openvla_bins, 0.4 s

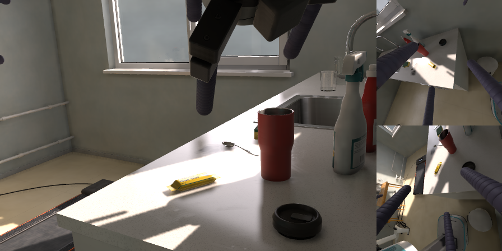R 45 -76 403, 1 37 93, 100 -8 2, 116. L -318 -140 601, 91 42 5, -20 54 -82, 115. Camera 350, -6 -96 -26

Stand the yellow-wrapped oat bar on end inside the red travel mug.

128 128 128 128 128 128 255 176 160 162 129 107 142 198
